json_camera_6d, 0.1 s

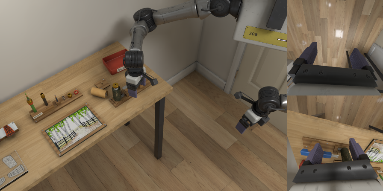R -29 -33 1312, 5 69 72, -44 67 -60, 75. L 438 117 1182, -13 59 79, 83 -38 42, 94. Base. Camera 1108, -2 -63 -78
{"right": {"position": [-0.029, -0.033, 1.312], "rotation": [0.894, 0.290, -0.341, -0.445, 0.666, -0.598], "gripper": 0.075}, "left": {"position": [0.438, 0.117, 1.182], "rotation": [-0.548, -0.711, 0.440, 0.826, -0.376, 0.421], "gripper": 0.094}, "base": [0.000, 0.000, 0.000]}

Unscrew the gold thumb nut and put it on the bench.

{"right": {"position": [-0.064, -0.056, 1.290], "rotation": [0.895, 0.308, -0.322, -0.443, 0.685, -0.578], "gripper": 0.044}, "left": {"position": [0.438, 0.117, 1.182], "rotation": [-0.548, -0.711, 0.440, 0.826, -0.376, 0.420], "gripper": 0.094}, "base": [0.000, 0.000, 0.000]}
